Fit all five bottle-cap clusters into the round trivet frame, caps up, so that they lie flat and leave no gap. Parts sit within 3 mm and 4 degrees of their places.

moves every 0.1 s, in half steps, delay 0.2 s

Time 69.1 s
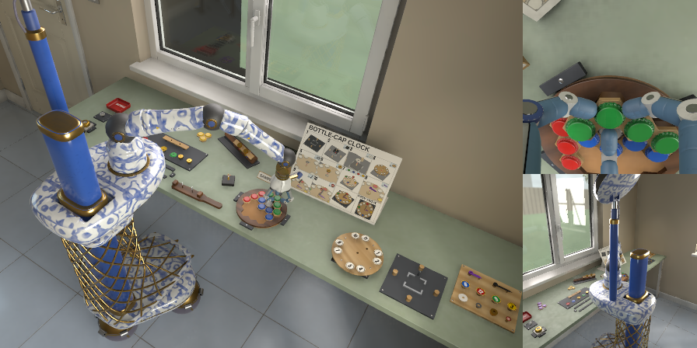C544 R539836560495600507498507400029t500477632i520511632m480510633e472732558

R498506501
R500506500
R499506498
R501504497
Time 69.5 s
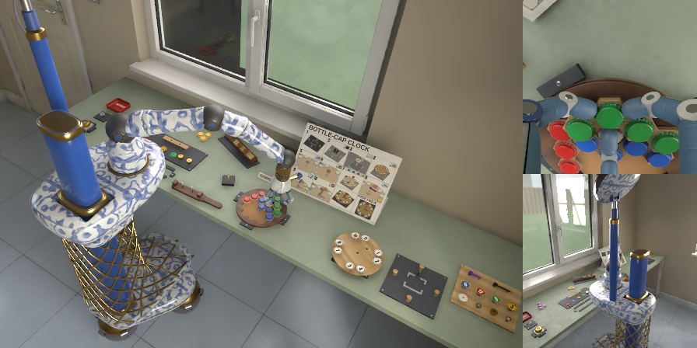C544 R539837560495600507498507400029t500477632i520511632m480510633e472733558

R502500499
hold
R501498502
hold
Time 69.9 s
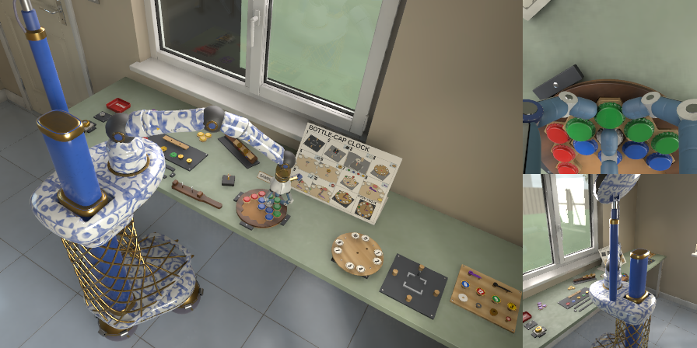C544 R539838560495600507498507400029t500477632i520511632m480510633e473734558

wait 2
Rt500507497i490493493m510494493
Rt500502499i496498498m504498498
R499500498t500499500i501500500m499500500
Rt500498500i501501500m499501500
Rt500497500i502501500m498501500
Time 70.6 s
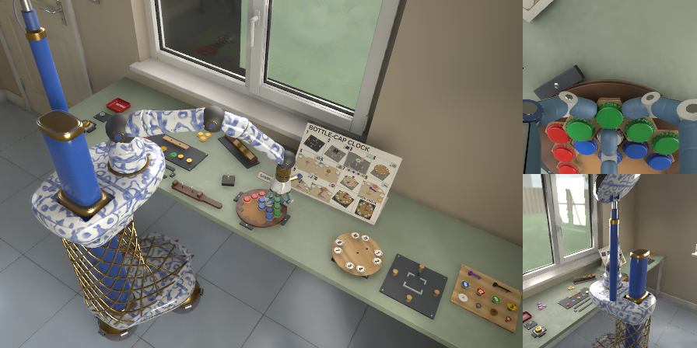C544 R539838560495600507498507400029t500477633i520511632m480510633e473734558

Rt500496500i504503500m495503500
Rm496503500
hold
hold
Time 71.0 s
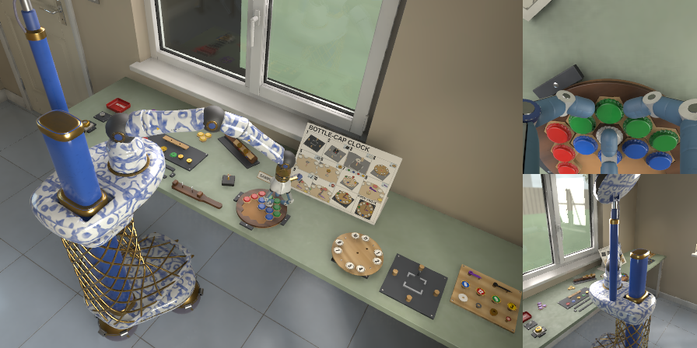C544 R539838560495600507498507400034t500474633i522512633m478511633e473733558

hold
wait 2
R498470504498496494500e492460495
R494440506500490486500
R487424513499480472500
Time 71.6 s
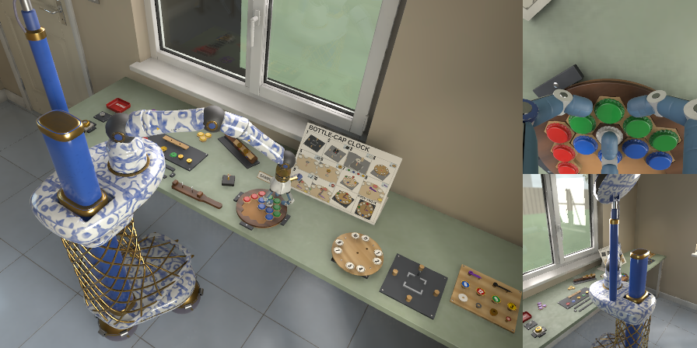C544 R539838560495600507498507400040t500472633i524514632m476514633e473733558

R484426520496472464500
R488452515498478475500
R495484503
hold
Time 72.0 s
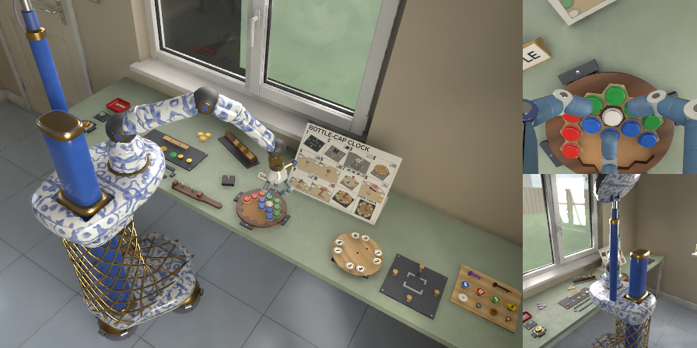C544 R537822563516599506515504401040t500472633i524514632m476514633e464708558

R501500502
hold
Rt500494506i506503506m495504506
Rt500480513i520512514m480512514
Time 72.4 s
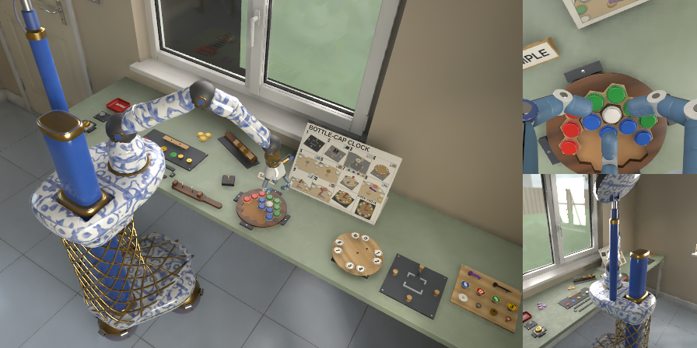C544 R537821563517598507517504401040t500472633i524514632m476514633e464708558

Rt500460515i532518515m468519515
Rt500458509i537521509m463521509
Rt500466502i526515502m474515502
Rt500481498i518510498m482510498
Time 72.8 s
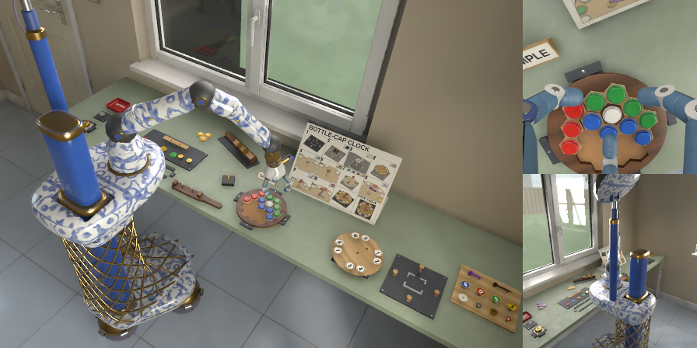C544 R537821563516598507517504401078t500453645i541524645m459524646e464708558

hold
Rt500497499
R497494502499498496500t500505499i498499499m502499499
R487470516496488476500t500511500i492496500m508496500
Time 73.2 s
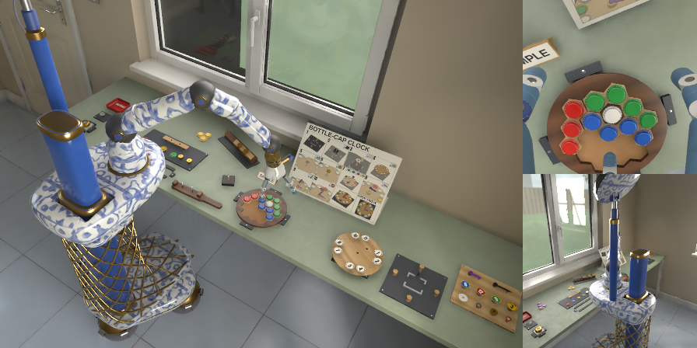C544 R537821563516598507517504401142t500419647i569540647m431540647e464708558

R474444534494476454500t500513500i490494500m510494500
R461436547494474444500t500511500i490494500m509494500
R454446554495476441500t500507500i490495500m509495500
R451462561493476442500t500505500i490495500m509495500
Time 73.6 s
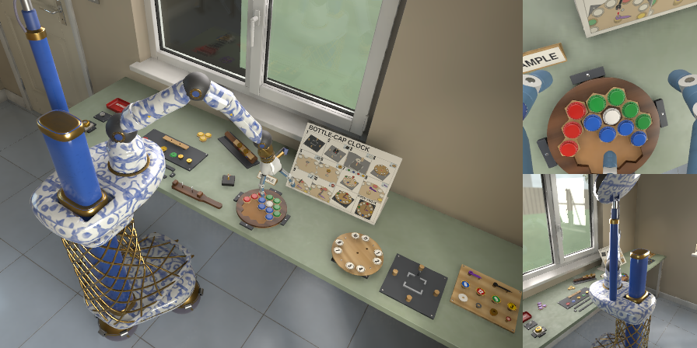C544 R535815567533594506526498403130t500428647i563536647m437537647e457698559

R445476569493472445500t500504500i490495500m509495500
R441490574487464451500t500505500i490494500m509495500
R441498577480458455500t500506500i490494500m509495500
R436502580473454470500t500508500i490494500m509495500
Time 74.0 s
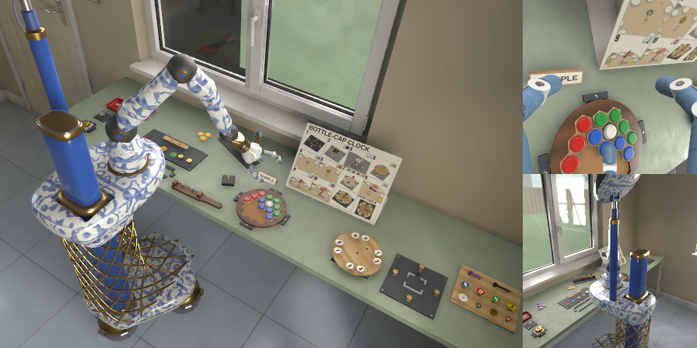C544 R525805580568572513539479411107t500436647i552530647m447531647e447687563

R432502583469452485500t500508500i490494500m509494500
R430502584465450490500t500508500i490494500m510494500
R431502581463448491500t500508500i490494500m510494500
R432500578463448495500t500508500i489494500m511494500
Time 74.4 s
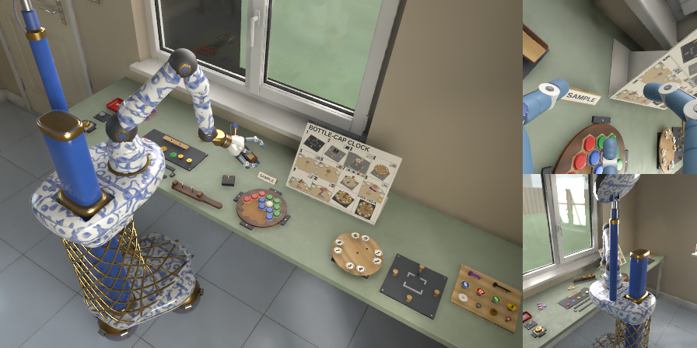C544 R511804598577559526558453434085t500445647i540523647m457525647e446688575

R431500577464448500500t500510500i490494500m511494500
R431500574464448500500t500512500i495497500m505497500
R430498572466448499500t500512500i496498500m505497500
R429498570468446495500t500513500m503498500
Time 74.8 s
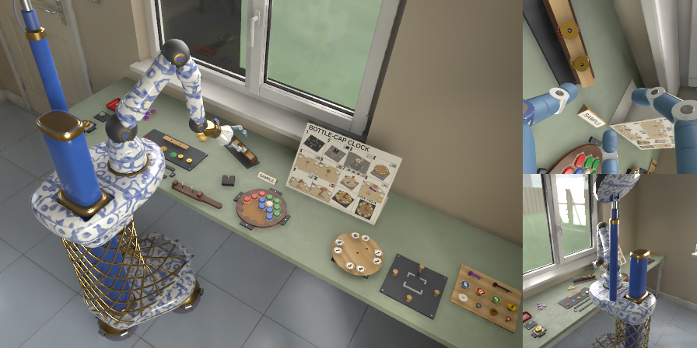C544 R496804616567564537574437476060t500455647i529517647m469518647e438685585

R428500569470444491500t500504499i494496498m508495498
R428500569473444489500t500502500i499500500m502499500
R427498567476444485500t500502500
R427498567479444483500m498501500
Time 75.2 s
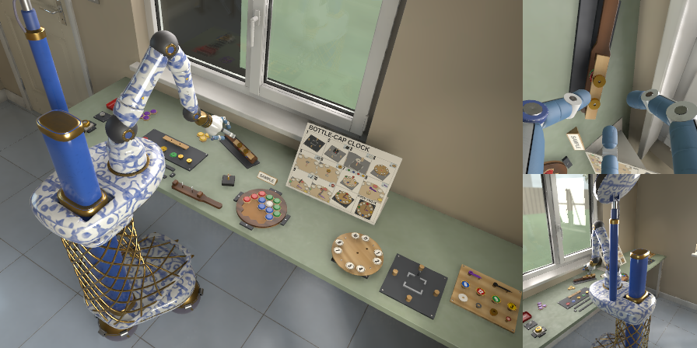C544 R480804632554572544570433523043t500469647i525514647m475515647e428681592

R426500565481444482500
R425500564483444478500i501500500
R422500563486442475500
R421500561488444474500
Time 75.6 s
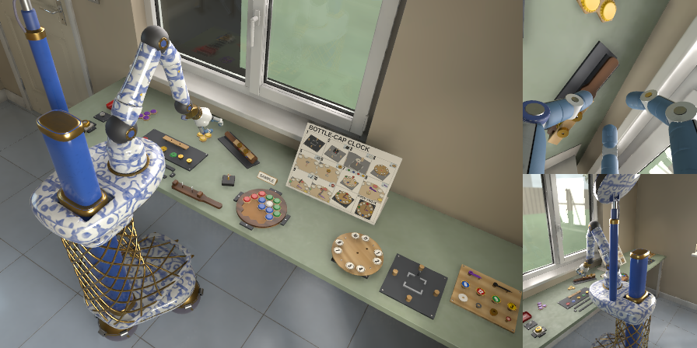C544 R463804647543574552543433560041t500470647i524515647m475514647e419680598

R421500559491444472500
R420500560496444469500
R419502558499446469500
R417500556503448467500
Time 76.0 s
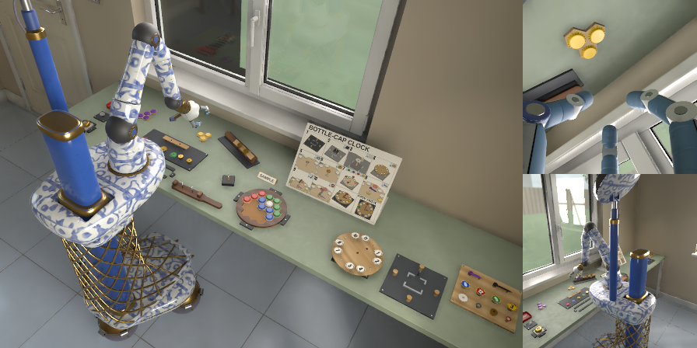C544 R443804663532571563493435576042t500471647i525514647m475514646e407682607

R416500555505448463500
R414500554505448463500
R412502555501448466500
R410500556495450467500
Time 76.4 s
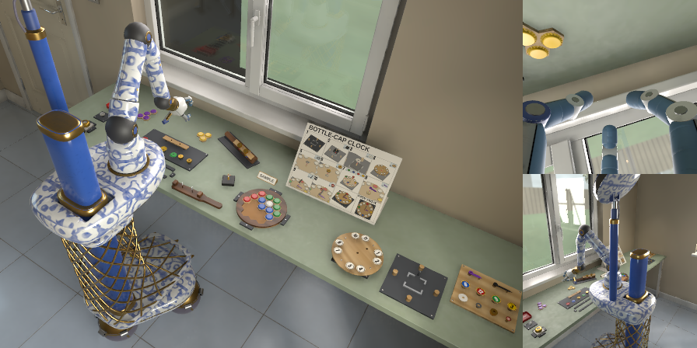C544 R427804674524563573453441566042t500471647i525514647m475514646e400685613

R409500555488450467500
R411498551475452473500
R415498549461456480500
R416500548451462487500
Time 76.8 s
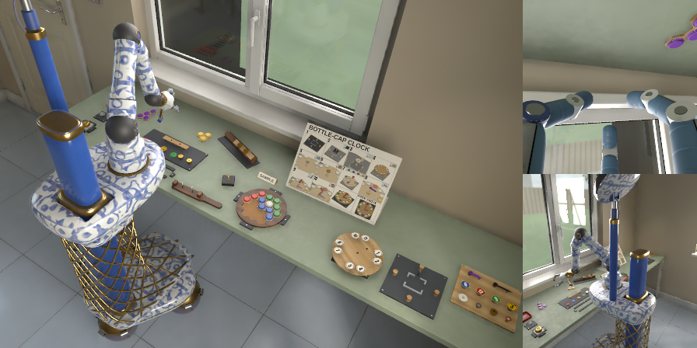C544 R404805688509564577416463540042t500471647i525514647m475514646e386687616

R417506545447468489500
R423516543446470490500
R428530540444470491500
R438542533447466489500
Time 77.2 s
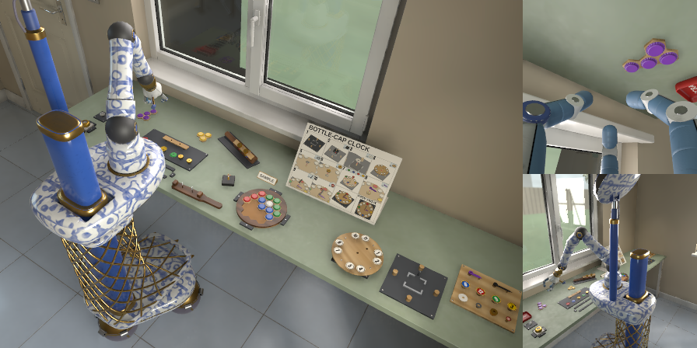C544 R385806698499587550404485524042t500471647i525514647m475514646e389689618

R445554529453464490500
R457560521460466493500
R469562515468472495500
R482558509481482496500
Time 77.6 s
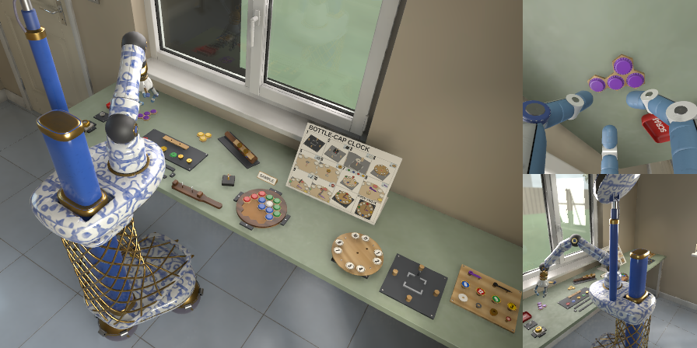C544 R373815703499598518400498505042t500471647i525514647m475514646e392705630

R491550504490492499500
R498528501
hold
hold
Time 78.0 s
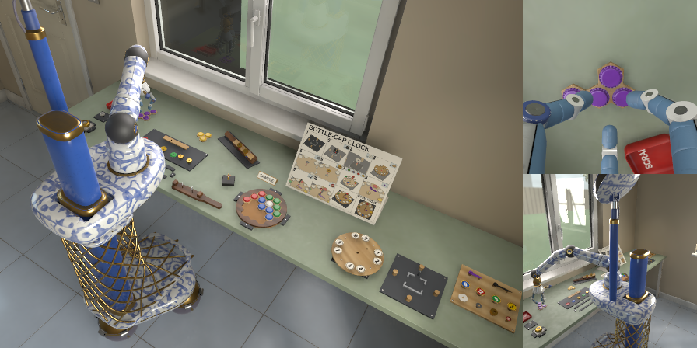C544 R368828705500600500400500490042t500471647i525514647m475514646e389724638

hold
R500514500
R501528497
R501530497
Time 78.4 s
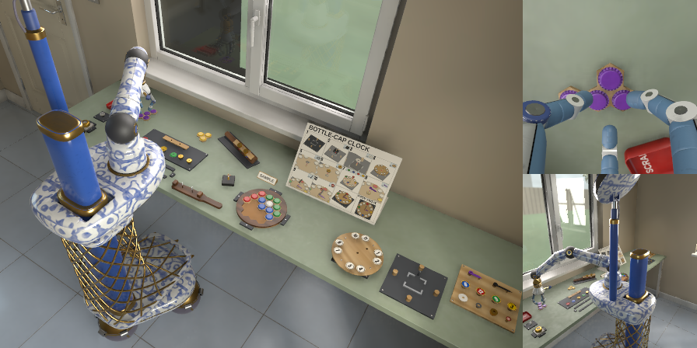C544 R368829705500600500400500490042t500471647i525514647m475514646e389725639

R501526497
R500522500
R498516501
R500508500
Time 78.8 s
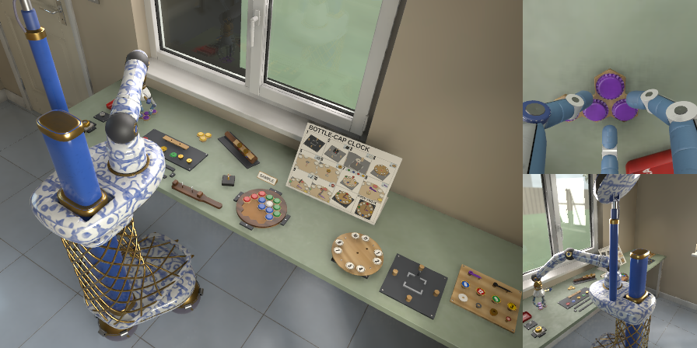C544 R368835705500600500400500490042t500471647i525514647m475514646e388728639

hold
Rt500504500i497498500m502499500
Rt500506500i495497500m504498500
Rt500506500
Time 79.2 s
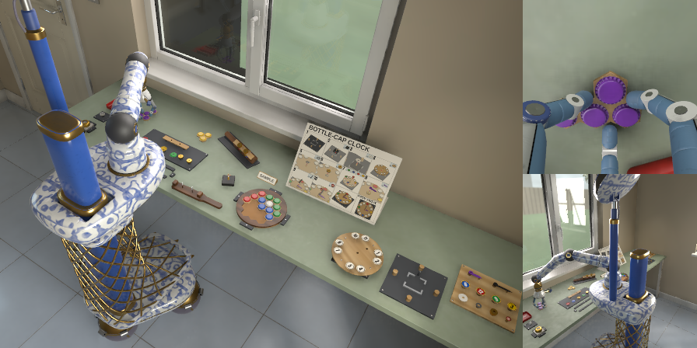C544 R368838705500600500400500490042t500471647i525514647m475514646e388730640

Rt500506500i495497500m504498501
Rt500506500i495497500m504498501
Rt500506500i499499500m501500500
Rt500503498i496498498m503498498
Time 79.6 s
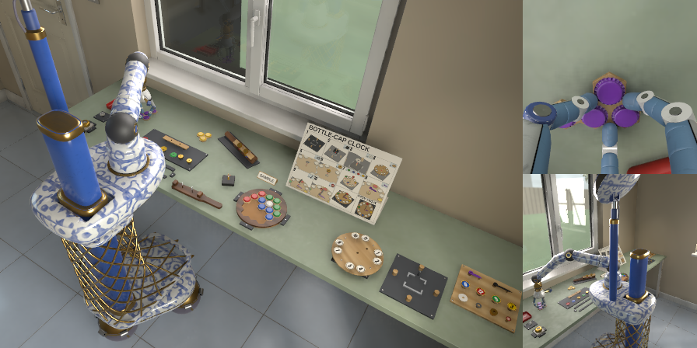C544 R368837705500600500400500490032t500477647i521512647m478513647e388730640

Rt500507497i491494496m509495496
R499502498500498500500t500510495i486491493m514491494
Rt500512495i484490492m516491493
hold
hold
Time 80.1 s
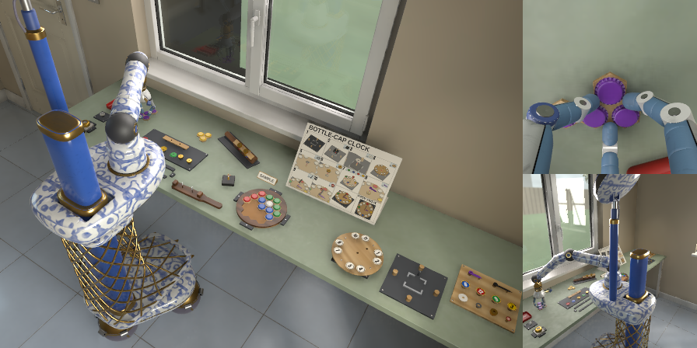C544 R368837705500600500401500489031t500478647i521512647m478512647e388730640

R500500500
R500494500
R500486500t500510495i486491493m514492494
R500470500
R500460500
R500470500t500511496
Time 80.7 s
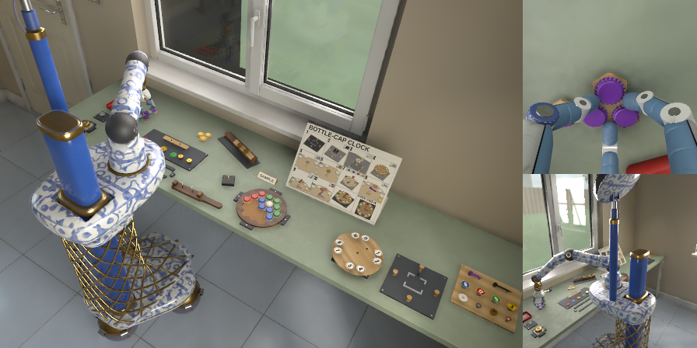C544 R368836705500600500401500489031t500478647i521512648m479512647e388729640

hold
hold
Ri485491492m514492493
R502494499500502500500t500512495i484491492m515491493
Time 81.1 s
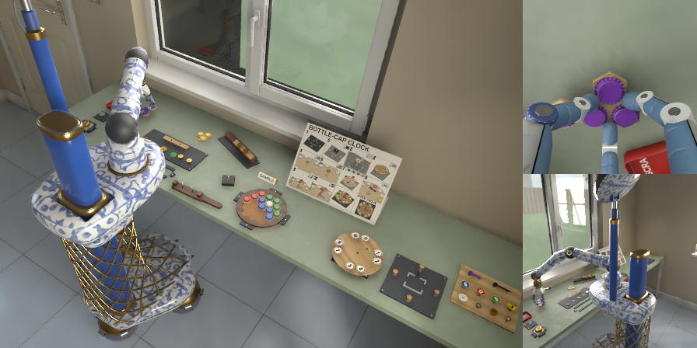C544 R368830705500600500401500489031t500478647i521512647m479512647e389725639

R503470498506504501500
R509442496513510501500
R521424489527522504500
R534420483539532508500
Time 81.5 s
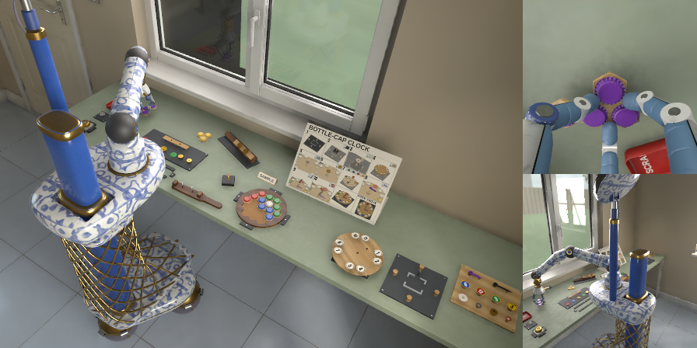C544 R368828705499600502400500491031t500478647i521512647m479512647e389722638

R547424474547534510500
R557436467551532512500
R566452459554528510500
R573466455554526510500
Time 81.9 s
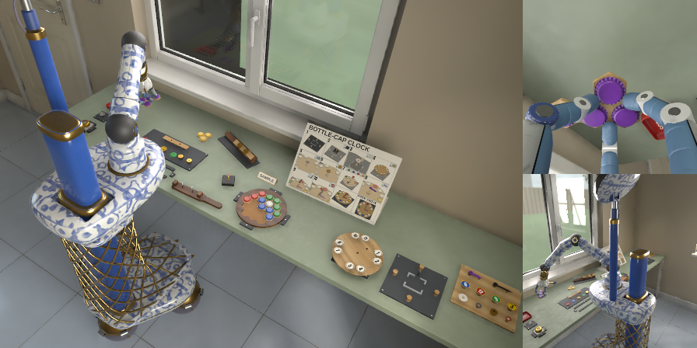C544 R375811702498596529401494511031t500478647i521512647m479512647e392697625

R578478451554530513500e440478470
R587490450551536512500e467502497
R595498448541542516500e500512514
R596502442529548522500
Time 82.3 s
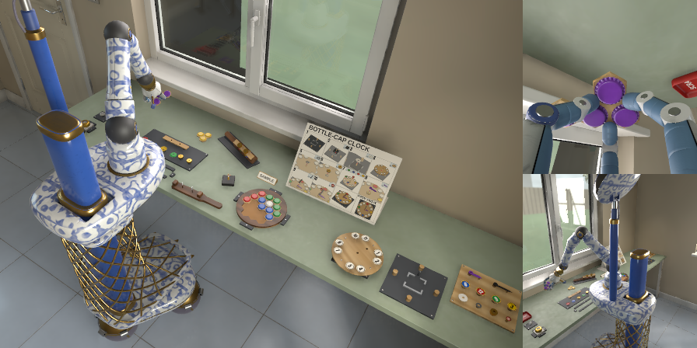C544 R391802693499576565406477526031t500478647i521512647m479512647e382685613

R596502439514552529500
R595502438502552532500
R592500440493552533500
R588500440487552535500
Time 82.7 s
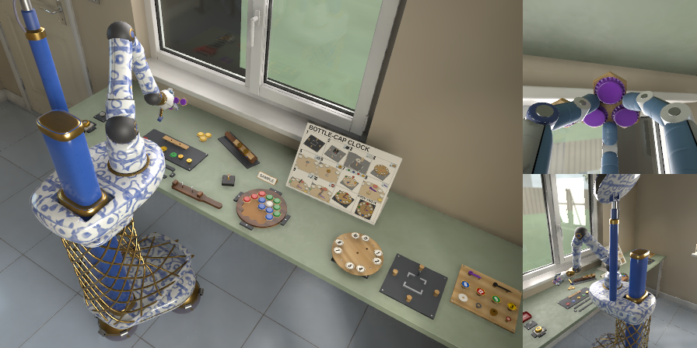C544 R412801681514561578426454549031t500478647i521512647m479512647e387686614

R585498437487552535500
R586498434490554533500
R588498430495556529500
R589498428497558528500
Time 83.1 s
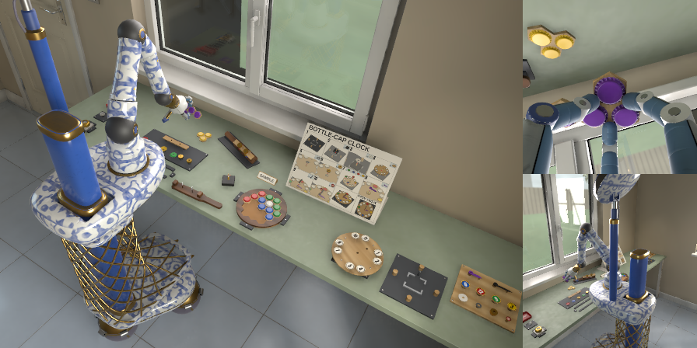C544 R432802667525571566465444575031t500478647i521512647m479512647e398680607

R588498423499558524500
R591498419501558521500
R587500414505556518500
R586500413507556517500
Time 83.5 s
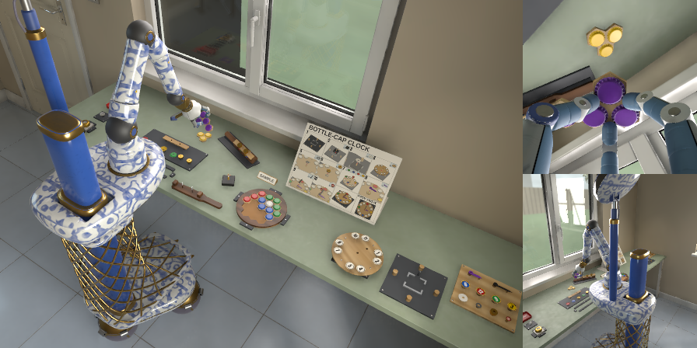C544 R452802651534579551512442581031t500478647i521512647m479512647e408677598

R584500409509556513500
R582498406511556510500
R578498404514558507500
R575500403515558505500
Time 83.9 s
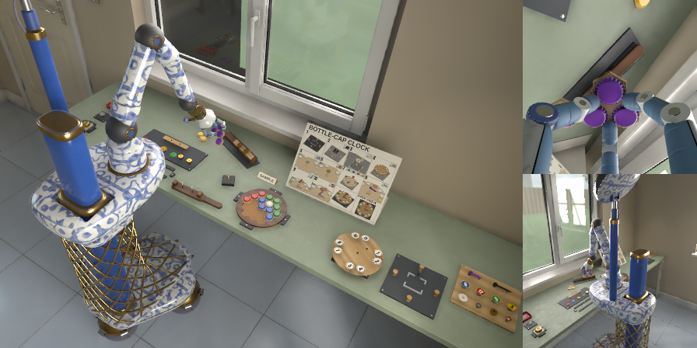C544 R472802631543582539551443564031t500478647i521512647m479512647e418676590

R571502401518558502500
R569500400522558500500
R563500399524558496500
R560500401526558495500
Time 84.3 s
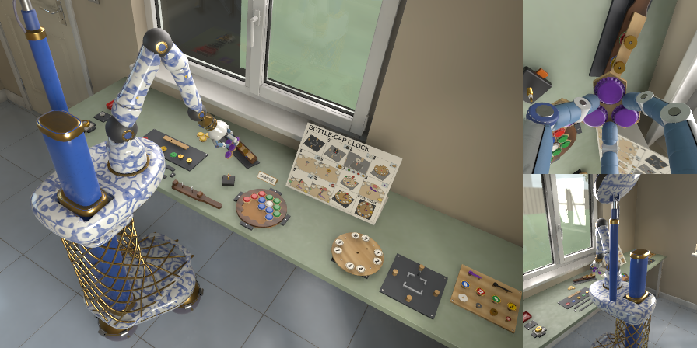C544 R489802609554580528575440528031t500478647i521512647m479512647e426676583

R555500402526556492500
R551500402528556491500
R547500400526556500500
R546500398524554511500
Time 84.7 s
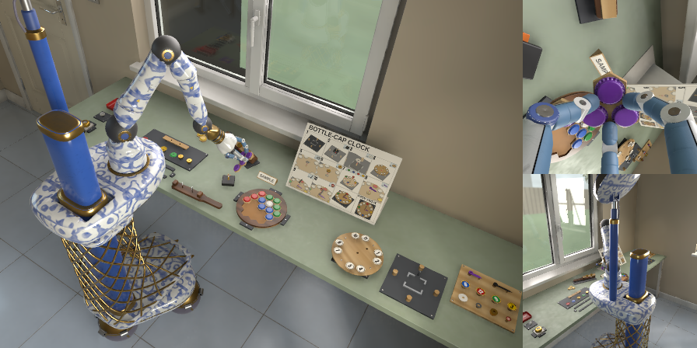C544 R502802586566573517575437482031t500478647i521512647m479512647e434679576

R544502399518550527500
R540508404510544541500
R536522409507536551500
R531536415506530556500
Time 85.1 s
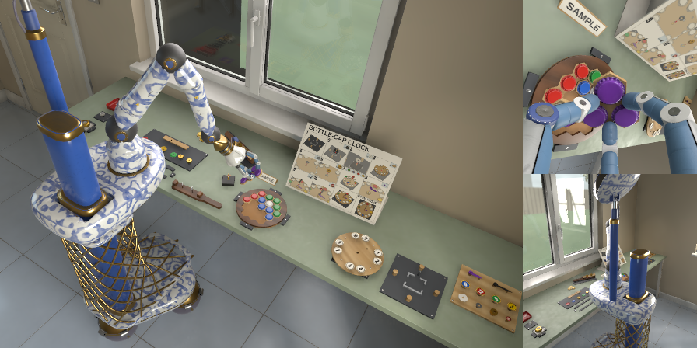C544 R513803561560580502564452440031t500478647i521512647m479512647e440680562

R526552426507530555500
R519564442510532551500
R513570458509530542500e567584463
R509568470506526532500
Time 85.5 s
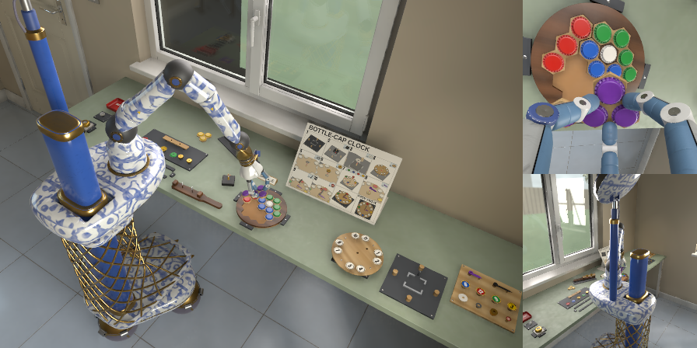C544 R518811545528596496562478425031t500478647i521512647m479512647e449688550

R505560482503516519500
R503550493501506509500
R501532497499502503500
R500516500
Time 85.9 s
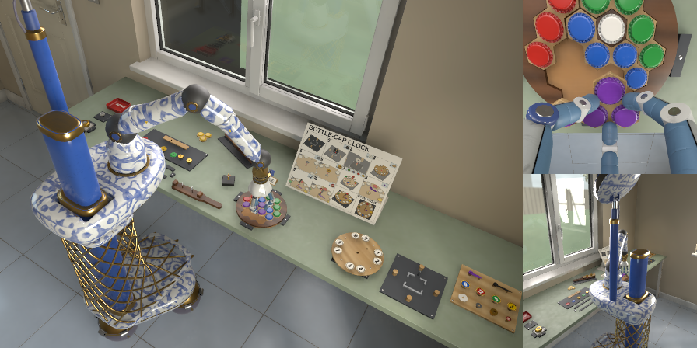C544 R520826538502600498550497413031t500478647i521512647m479512647e461705544

hold
hold
hold
R499506498502500499500
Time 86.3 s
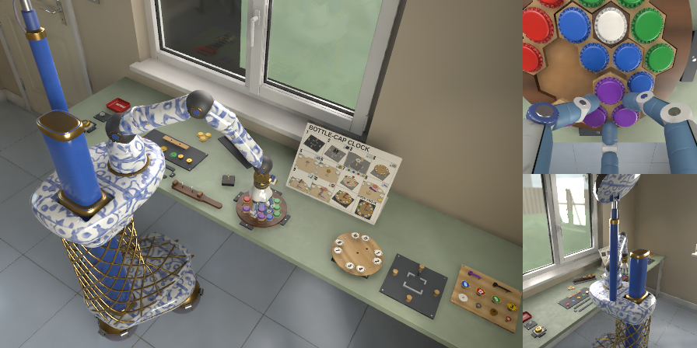C544 R520830538501600498549498413031t500478647i521512647m479512647e463709545

R499514498
R499514498502500499500
R500510500
R500508500
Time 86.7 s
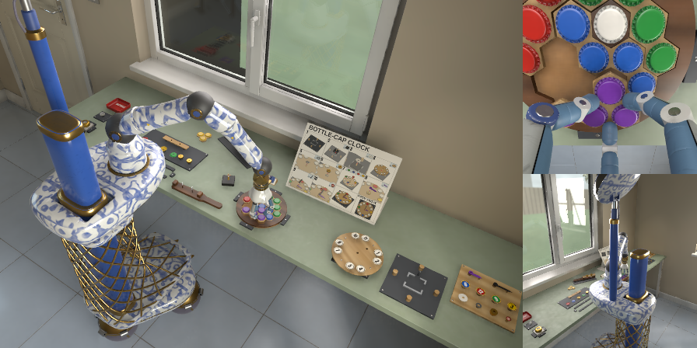C544 R520832537502600499549498413031t500478647i521512647m479512647e464710544

R500506500
R500504500
R498504501
hold
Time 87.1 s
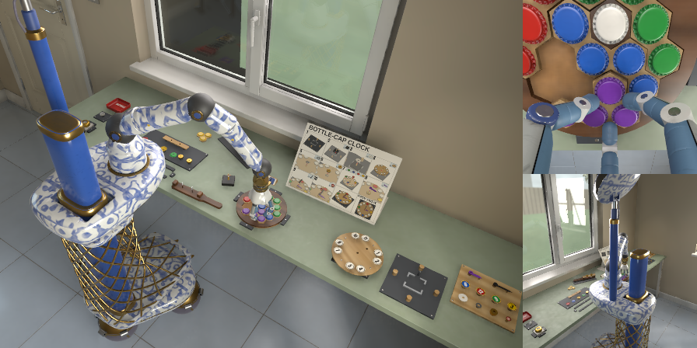C544 R520834537502600499549499413031t500478647i521512647m479512647e464711543

R499502498
R501502497
hold
R502502499
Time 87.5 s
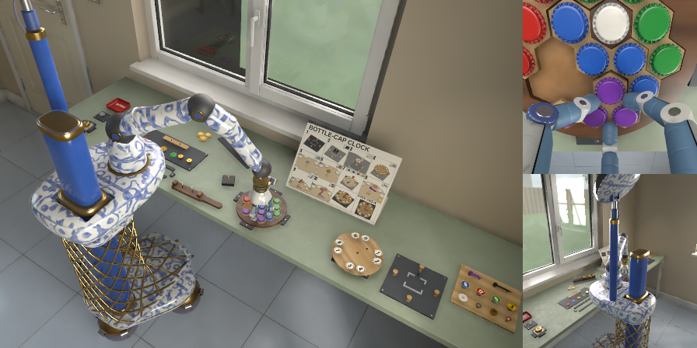C544 R520835537502600499549499413031t500478647i521512647m479512647e464712543

R501500502
hold
R500502500
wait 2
R500502500
hold
Rt500508496i488493494m511494494
R502500499t500500499i496498498m504498498
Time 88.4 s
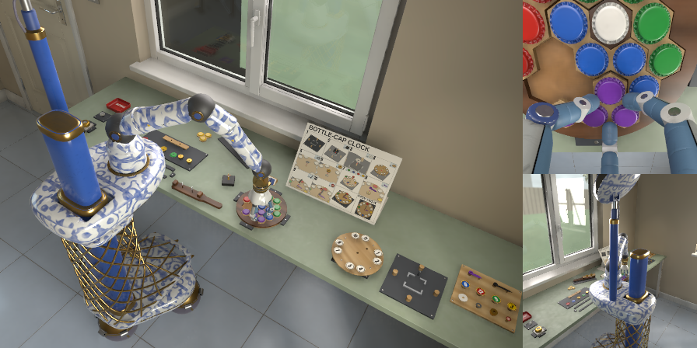C544 R520835537502600499549498413031t500478647i521512647m478512647e464712543

Rt500495499i502501499m498501499
Rt500494500i503502499m498502500
R500500500t500494500i504503500m497503500
Rt500498500m498502500
Ri504502501
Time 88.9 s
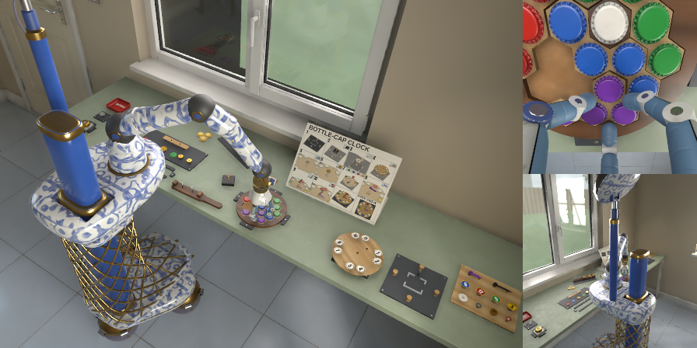C544 R520835537502600499549498413035t500473646i522512646m477513646e465712543

Rt500501500i504502501
R500498500i504503501
R500494500m501500500
hold
Ri501500500
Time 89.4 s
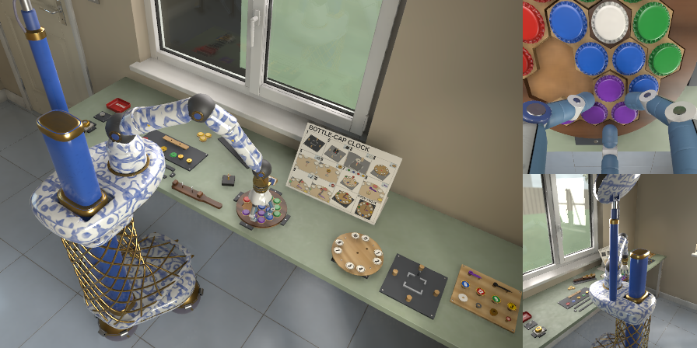C544 R520835537502600499549498413039t500473646i524514646m476514646e464712543

Ri499499500
hold
R500496500t500498500i500499500m498500500
R499472503499498496500
R495444508497496488500
R492422520495494474500i500501500
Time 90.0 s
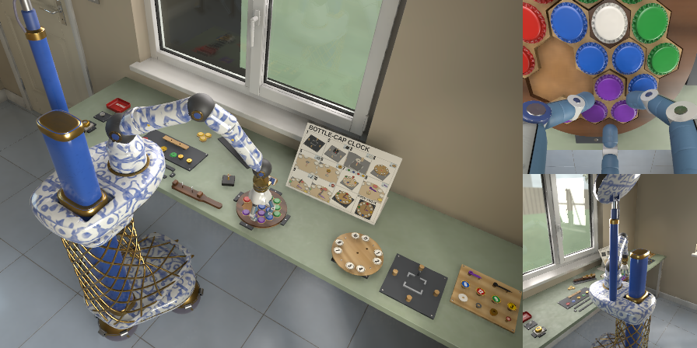C544 R520832537503600499549498413041t500471646i525514647m475514646e463709544

R488414537495490460500
R483418551494486451500
R478428565493484445500
R474446577496480443500
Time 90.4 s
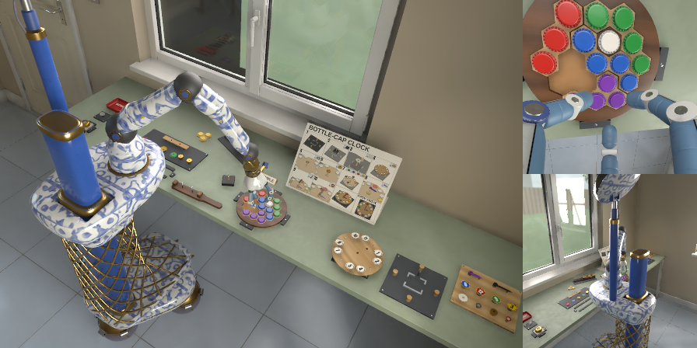C544 R519816543526597497552483416042t500471646i525515647m475514646e454695548

R470462586499478443500
R465480592499474451500
R463492601498472461500
R460500607499468479500
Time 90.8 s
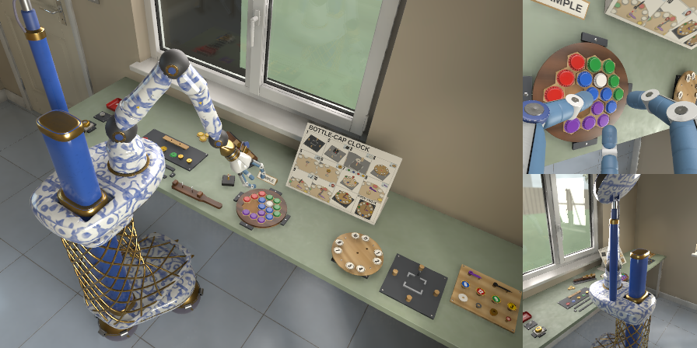C544 R514805561563577501552459425042t500471646i525515647m475514646e442682560

R459502608495466496500
R457500609493466504500
R454500609494466509500
R450500607494464509500
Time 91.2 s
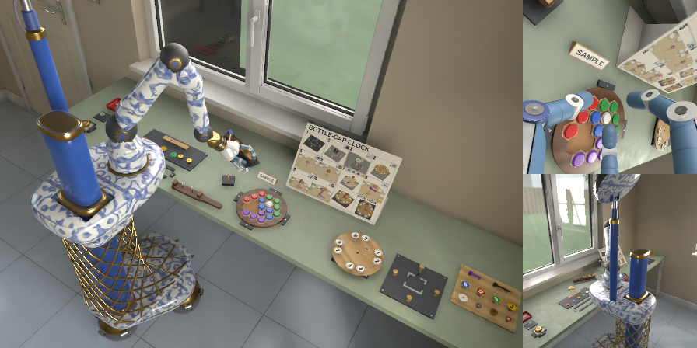C544 R505804584570569516563450440042t500471646i525515647m475514646e440682571

R447500606493464504500
R446500604496466501500
R444500604497464499500
R441500600496464498500
